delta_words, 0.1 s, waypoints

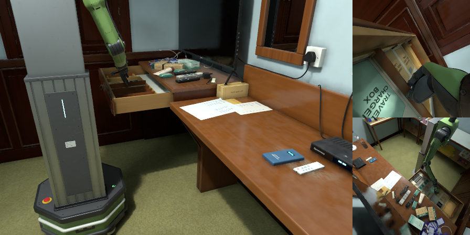R -369 496 1812, 30 91 29, -43 -14 89, 0, tips 15 39 124, 24 54 125, 6 53 125, -10 43 56. Base. Camera 1226, 0 39 92, 100 0 0

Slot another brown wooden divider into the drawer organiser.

R right 2 down 10 away 1 tipaway 0t501515494i498494497m500493497r500499500 B500500500
